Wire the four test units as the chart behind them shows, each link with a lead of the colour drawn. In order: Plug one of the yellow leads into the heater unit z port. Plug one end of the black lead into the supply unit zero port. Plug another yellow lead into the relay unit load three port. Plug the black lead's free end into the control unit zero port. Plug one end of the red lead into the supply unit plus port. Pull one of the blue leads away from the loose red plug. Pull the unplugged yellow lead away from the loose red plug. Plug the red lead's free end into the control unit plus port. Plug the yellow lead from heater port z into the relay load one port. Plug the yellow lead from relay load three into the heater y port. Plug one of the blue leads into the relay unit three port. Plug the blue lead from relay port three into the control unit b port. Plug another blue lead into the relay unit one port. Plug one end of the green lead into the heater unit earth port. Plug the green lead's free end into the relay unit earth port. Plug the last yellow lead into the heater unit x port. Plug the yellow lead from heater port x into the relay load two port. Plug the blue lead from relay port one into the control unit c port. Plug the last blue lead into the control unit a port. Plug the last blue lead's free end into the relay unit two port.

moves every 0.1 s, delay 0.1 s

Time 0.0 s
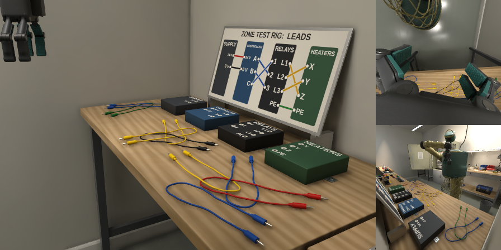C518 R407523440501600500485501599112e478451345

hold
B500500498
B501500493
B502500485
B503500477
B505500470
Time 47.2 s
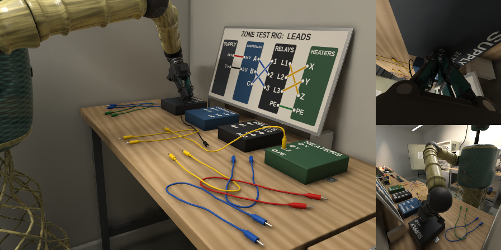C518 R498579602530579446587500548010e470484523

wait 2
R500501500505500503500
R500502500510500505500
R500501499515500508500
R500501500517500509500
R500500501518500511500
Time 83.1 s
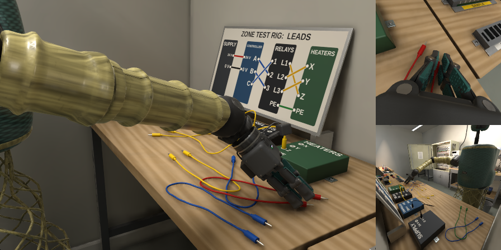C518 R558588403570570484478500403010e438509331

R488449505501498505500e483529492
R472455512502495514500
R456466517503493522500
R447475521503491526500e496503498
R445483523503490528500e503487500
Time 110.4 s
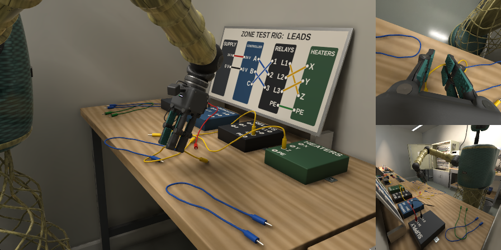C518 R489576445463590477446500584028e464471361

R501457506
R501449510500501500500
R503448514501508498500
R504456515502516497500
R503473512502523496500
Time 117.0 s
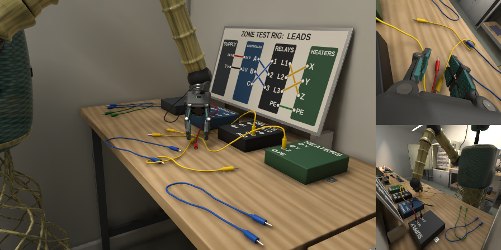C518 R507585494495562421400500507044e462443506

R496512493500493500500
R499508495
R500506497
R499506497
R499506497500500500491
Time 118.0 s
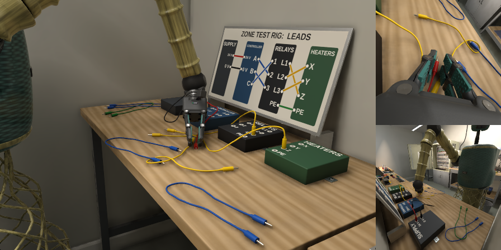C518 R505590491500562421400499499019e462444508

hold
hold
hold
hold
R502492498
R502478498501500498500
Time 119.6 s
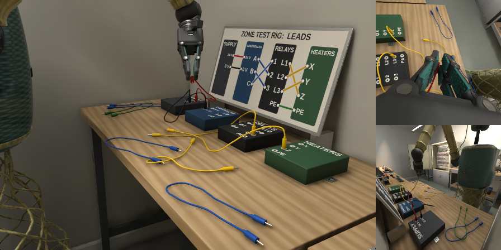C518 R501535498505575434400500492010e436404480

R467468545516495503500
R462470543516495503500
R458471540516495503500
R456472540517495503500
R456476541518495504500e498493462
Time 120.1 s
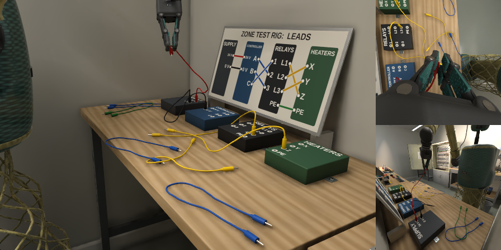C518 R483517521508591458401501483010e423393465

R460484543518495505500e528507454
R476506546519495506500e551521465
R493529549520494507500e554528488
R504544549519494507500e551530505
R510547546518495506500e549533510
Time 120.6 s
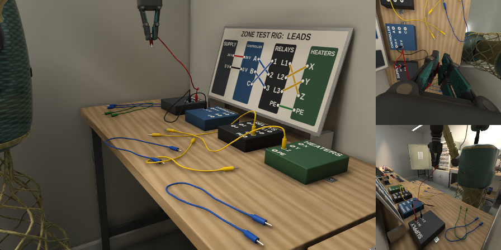C518 R468515544503600491404500473010e435397450

R521542538517495505500e550537503
R535535529517495505500e553542493
R549526520516496505500
R559520514516496505500
R562516512515495506500
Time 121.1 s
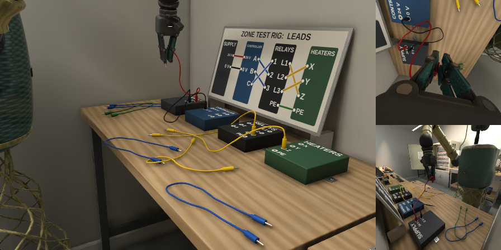C518 R482535563492598520407500464010e462417450

R563517511515496506500
R563519511514496506500
R561523510514496506500
R553533506513496505500
R543544502512497505500
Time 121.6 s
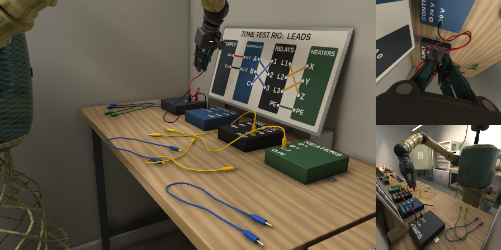C518 R514544569478588543410499455010e486450439

R526547498509498504500e522561488
R511544495505499502500e517556485
R502533495e511543486
R501523497502500500500
R500518500
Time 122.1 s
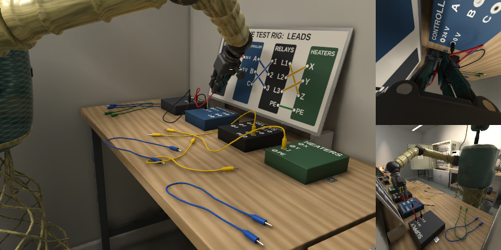C518 R527565568471580553412500452010e497480432

R500517500
R499514500
R500510500
R500507500
hold
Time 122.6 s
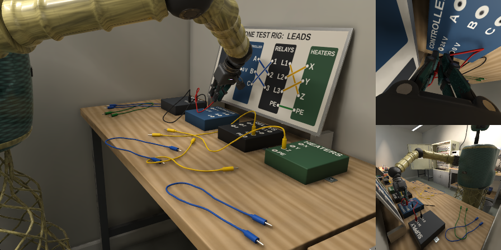C518 R527573567471579554412501452010e498486432

R499501501
hold
hold
R500500500
R500501500
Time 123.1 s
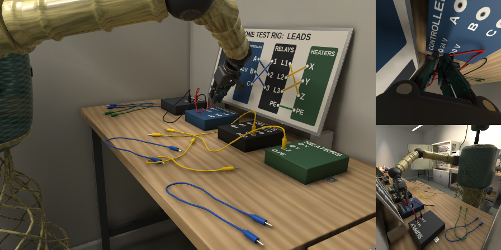C518 R527574568471579554412501452010e498486432

R499506499501501501500
R499511499501501502500
R499512499501500502500
R500509500
R499507501
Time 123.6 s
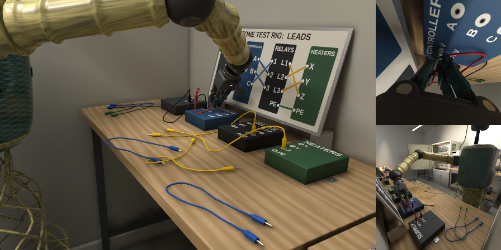C518 R527578567469578555412499452010e499490432

R499505501
R500504500
R500505500
R500505500
hold
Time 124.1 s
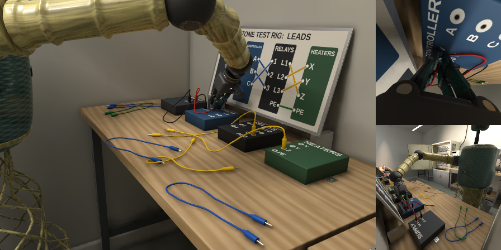C518 R527580567470578555412499452010e499492432

R499501500
hold
R499501500499500499500
R499501500495500497500
R499502501490499495500
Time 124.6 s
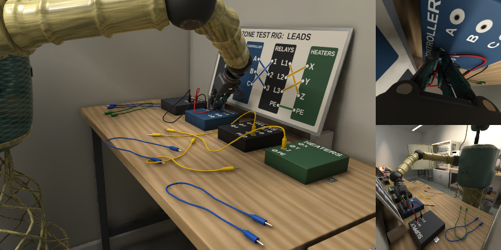C518 R527580567471579554412500453010e499491432

R499502501485499493500
R499501501482500491500
R498500501481500490500
R498501501481500490500
R498502501483499491500
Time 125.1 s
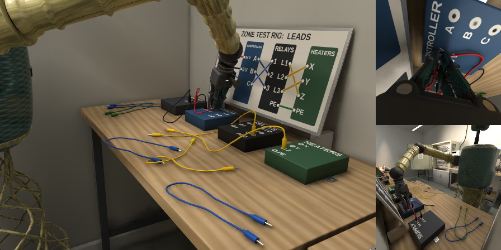C518 R527580567484594530412500453010e496474447

R498504502485499493500
R498508501491500496500
R498512501
R499516500
R499517500
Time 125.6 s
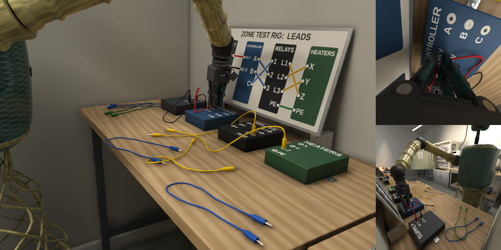C518 R527579567492598516412501453011e491464460

R498513501
hold
R498507501
R498504501
R498503501
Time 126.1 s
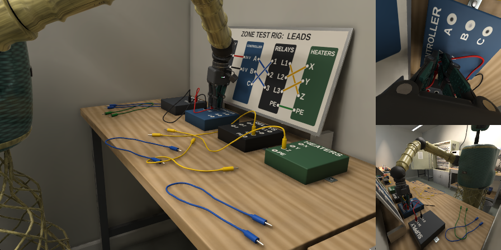C518 R527580567492599515412500452010e492465461

hold
hold
R498502501499499500510
R498501501499499500508
R498500501
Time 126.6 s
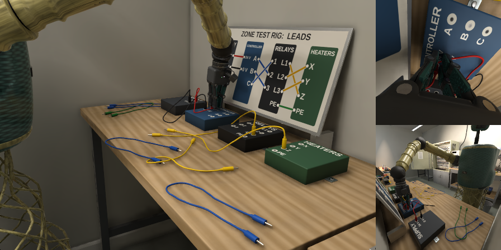C518 R526581567492599514412500452019e491464462

R500496500499500500509
R501486497
R503475494
R504459491500499500500
R504448488500498500500
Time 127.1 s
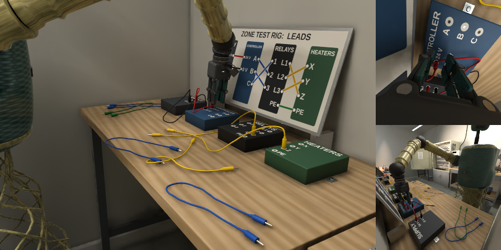C518 R527573566492599513412499452028e490461460

R500440487499493499500
R495440487496488498500
R490448488492483495500
R487461487489480491500
R485479487487479487500
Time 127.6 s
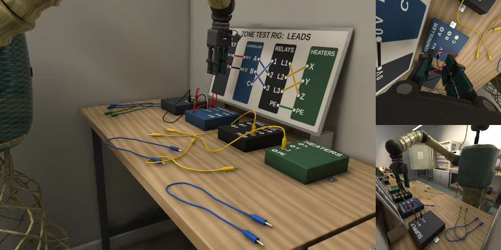C518 R526544558496600505424500435028e484447451

R486494486485480485500
R487503486485481483500
R488507488487481482500
R488507488489480481500
R488507487491480481500
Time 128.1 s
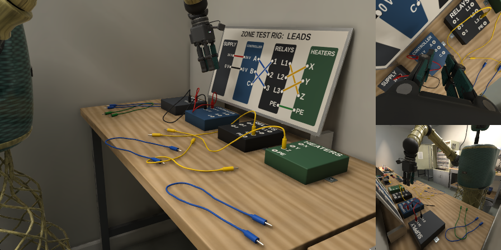C518 R519542551528595485453500412028e473431457

R488506488493479482500
R489506489495477484500
R490505490497475487500
R490505491499473490500
R491505491500472493500
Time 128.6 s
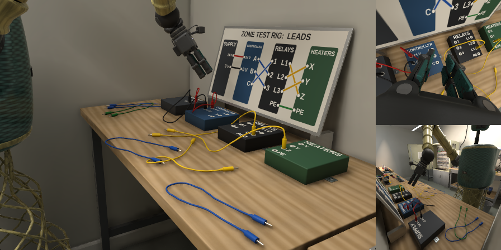C518 R514545545559581496495500400028e462419459

R491505492501472495500
R492505492501472495500
R491505493502471495500
R491504493503471496500
R491504493503472496500
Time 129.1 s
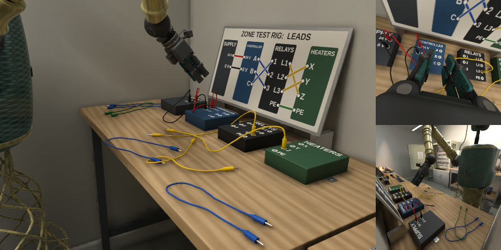C518 R508547542560574531547500411028e464419440

R492504493503472496500
R491504493504471497500
R491504492504471498500
R491504492503471498500
R492504493503471499500
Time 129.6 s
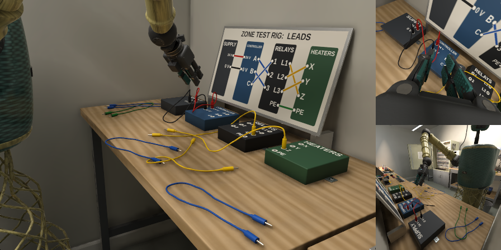C518 R503550537538568562585500447028e470431412

R491504494502471500500
R491504492502471500500
R492504492501471500500
R492504492501471500500
R491504493501471500500
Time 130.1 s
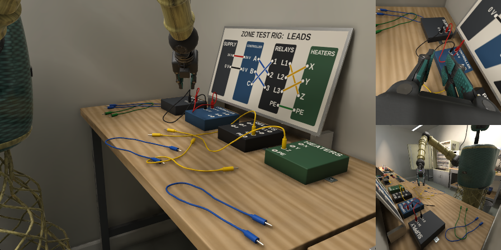C518 R498552533501566575600500499028e470436402

R491504493500471500500e508508507
R492504492500471501500e510509511
R492504492500471501500
R492505493501471501516
R491510494501471500500
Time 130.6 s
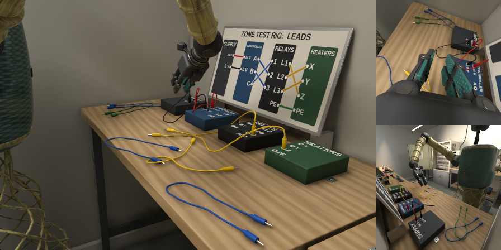C518 R492555528461565565586501551028e474439406

R491519495501472501500
R493537497501476502500
R494552500501480502500e529541530
R495552502501486502500e525540526
R497543503501492501500
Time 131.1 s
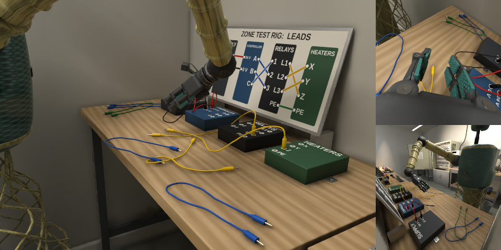C518 R488573526435563542555501584044e485453419

R497530502501496501500
R497518502501498500500
R499508501
R500502500500500500500
R500500500
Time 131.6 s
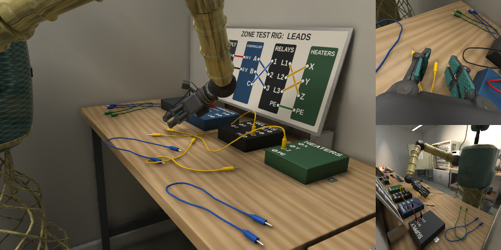C518 R487585527431561539550500587044e491464426

hold
R499501501500499500484
R498506501500496499500
R497511501500493499500
R497511502500494499500
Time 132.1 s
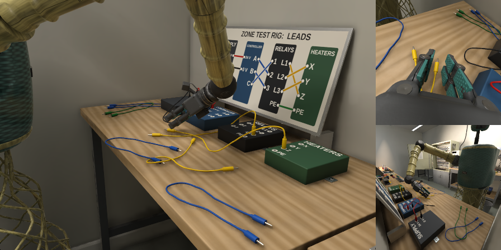C518 R487587527430562536546500589028e492465428

R497509503
R497506502
R498504501
hold
hold
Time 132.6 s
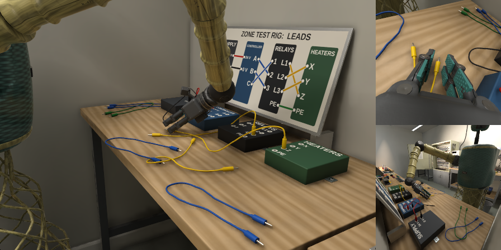C518 R485591528429562533542500591028e493467432

R500500501500500500491
hold
hold
R499500500
R499500500500500500481
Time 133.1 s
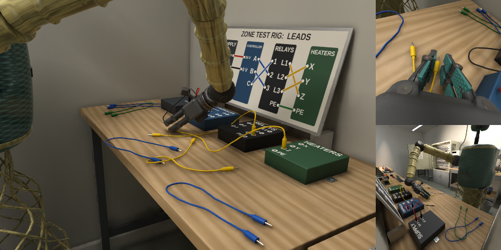C518 R485591528429562533542500591019e493468432

hold
hold
hold
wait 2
R499487500
R499473500499501499500
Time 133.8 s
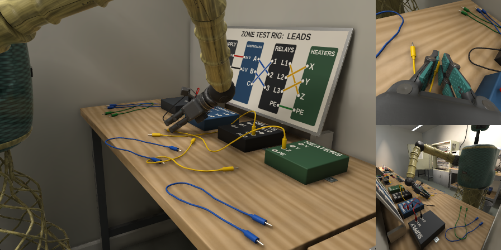C518 R485591528429562533542500591010e493468432

R499457500499501498500e487469489
R497447500499501497500e482462486
R498440499498501496500e477456486
R500439497497501496500e474455486
R505441489496503494500
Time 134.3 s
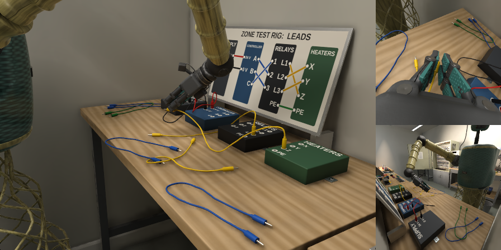C518 R485568528433566534545499589010e485450426

R511446479494504490500
R519456466492506487500
R525467457490507484500
R529476452489508483500e458459485
R531482449488508483500e459463491
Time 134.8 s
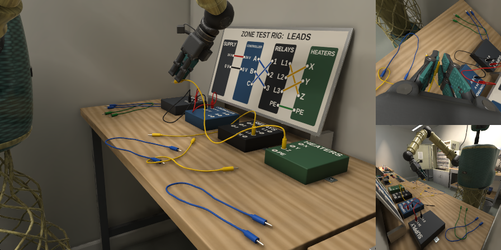C518 R493542514451581531553500585010e465424415

R533485447487508483500e460465499
R534486448485508482500e461465509
R538489452484508482500
R543495457483509482500
R551506467483509482500
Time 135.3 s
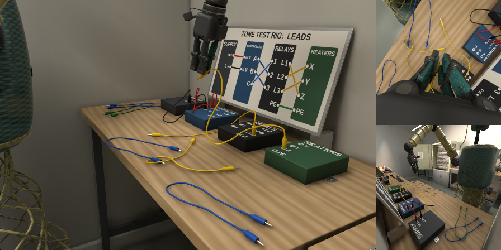C518 R511533486483597515565500576010e445406415

R558515477482509483500e504494568
R561521485482509484500e514505578
R560522493482509484500e517513584
R552518514482509484500e520521579
R545513535482508485500e519527578
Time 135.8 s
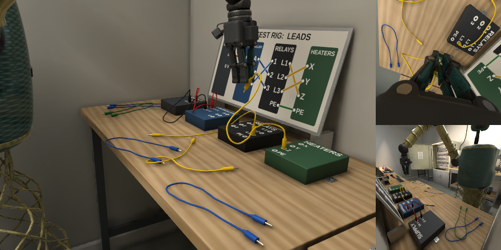C518 R541540474512598485577501563010e447405449

R539513548483507487500e513534589
R533516552484507489500e508541593
R526527549485506490500e507548587
R519538541487505491500e509553575
R510544526491503494500
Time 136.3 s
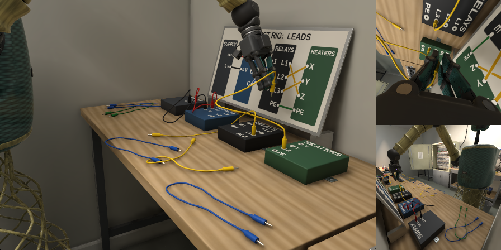C518 R560548496527585454586500551010e455424492

R502542514495501497500
R498532506497500498500
R497522503
R499518502
R500517501500501500500
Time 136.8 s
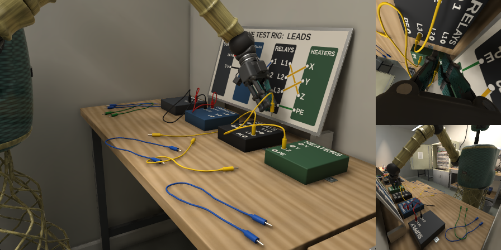C518 R563566503531578445587500549010e458441510

R500515501
R499510501e504506500
R499505501
R499503500
R500502500
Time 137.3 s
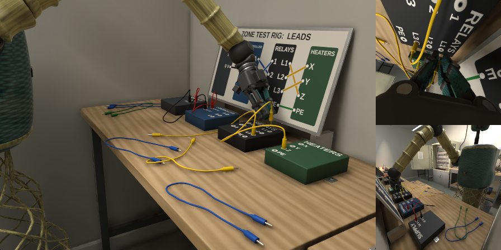C518 R562573504530578445588500548010e460445512

hold
hold
hold
R500504501
R500509502499499500500
R500511502
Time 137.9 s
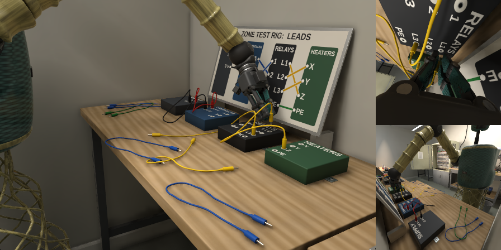C518 R563574504530578445588500548010e460446512

R500509501
R500506500
R500505499
R499504499
R499504500
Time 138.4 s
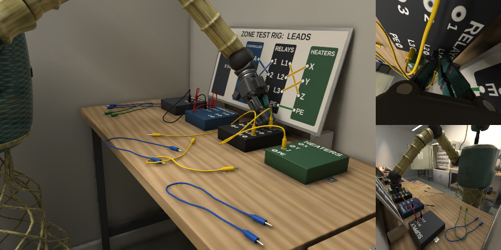C518 R563578504531577445587500549010e461449514

hold
hold
hold
R500501499506500503500
R500501500511500506500
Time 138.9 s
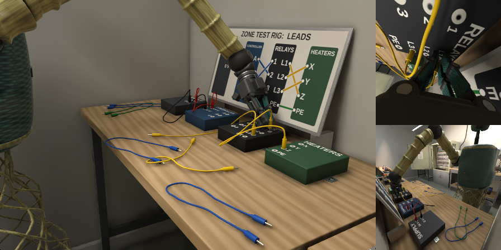C518 R563579504531577445587500549010e461450514

R500501499515500508500
R500501500517500509500e524483442
R500500500519500511500
R500500500519500511500
R500500500518500510500
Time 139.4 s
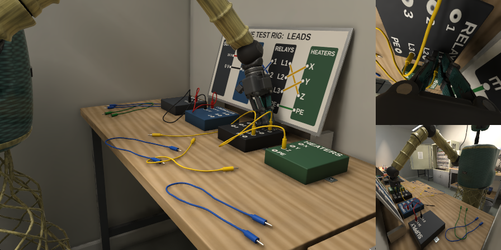C518 R563579504519592466587500549010e471442490

R500502500515500509500
R500506500510500506500
R500510501
R499513501
R500514501
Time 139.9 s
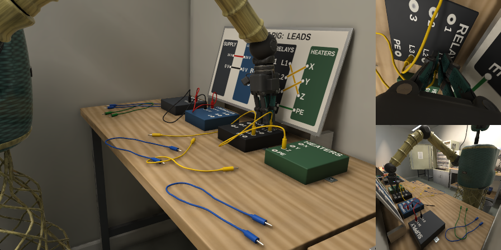C518 R563578504508599486588500548010e478441470

R500511500
R500510499
R500507499
R500503499
R500502499
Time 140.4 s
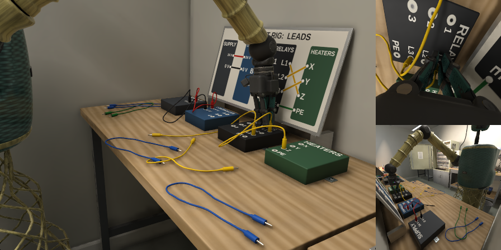C518 R563579504508599486588500548010e478442470

hold
hold
R500501499500500500510
R500500499500500500508
hold
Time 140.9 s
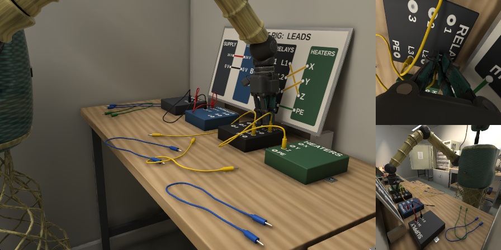C518 R563579504508599486588500548011e478442469

R499496501500500500507
R496487506
R493477511e492487499
R488462513501499501500
R482451511502497502500
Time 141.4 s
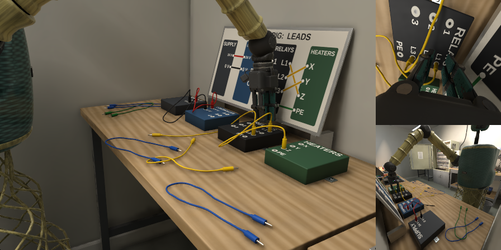C518 R562574506508599487588499548028e476439469

R474447508504494502500
R466452505505490504500e478465467
R456474503506483506500e485475458
R448499502507477507500e494487454
R445516503508474509500
